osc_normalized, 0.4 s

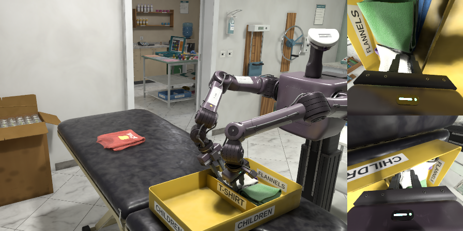R 516 -66 913, -41 32 -86, -90 -1 43, 28. L 515 45 904, -42 -20 -89, 90 1 -43, 28. Base. Camera 1354 873 1576, -50 -81 -31, -85 53 2

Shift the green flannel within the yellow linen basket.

[0.089, -0.049, 0.139, 0.000, 0.000, 0.000, 0.50, 0.089, 0.023, 0.142, 0.000, 0.000, 0.000, 0.49, 0.000, 0.000, 0.000]
